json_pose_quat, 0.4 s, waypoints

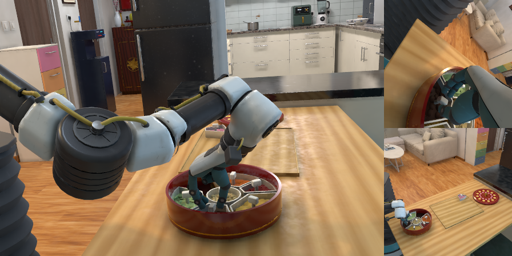R 373 -442 835, 15 5 -99, -24 97 1, 21, tips 15 29 125, 24 65 126, 6 65 126, -10 42 57, -22 41 51. Base. Camera -219 -863 1215, 76 58 -28, 59 -80 -8
{"arm": {"position": [0.373, -0.442, 0.835], "rotation": [0.077, -0.120, 0.990, 0.016], "gripper": 0.021, "thumb": [0.015, 0.029, 0.125], "index": [0.024, 0.065, 0.126], "middle": [0.006, 0.065, 0.126], "ring": [-0.010, 0.042, 0.057], "little": [-0.022, 0.041, 0.051]}, "base": [0.000, 0.000, 0.000]}

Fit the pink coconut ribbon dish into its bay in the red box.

{"arm": {"position": [0.372, -0.441, 0.866], "rotation": [0.077, -0.120, 0.990, 0.017], "gripper": 0.026, "thumb": [0.015, 0.026, 0.125], "index": [0.024, 0.067, 0.125], "middle": [0.006, 0.068, 0.126], "ring": [-0.010, 0.040, 0.065], "little": [-0.021, 0.039, 0.059]}}
